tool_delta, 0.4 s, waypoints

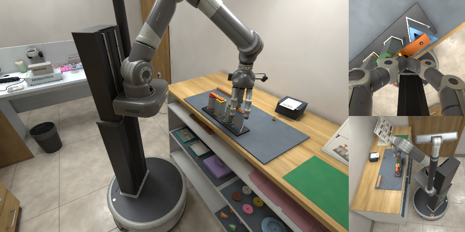R 303 451 735, 0 100 -2, -23 -2 -97, 0, tips 0 -11 173, 30 110 168, 0 7 175, -30 111 168. Base. Camera 605, -1 58 82, 100 2 0

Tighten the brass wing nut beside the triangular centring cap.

R499498502499499576500t500515492i500487507m500477487r500487507 B500500500
